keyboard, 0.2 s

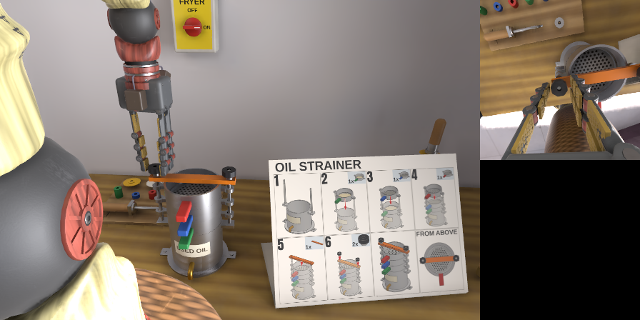R -180 287 570, 1 100 0, 98 -1 -20, 37. Camera 1301, 0 44 90, 100 0 0

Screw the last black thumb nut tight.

> e3 x16
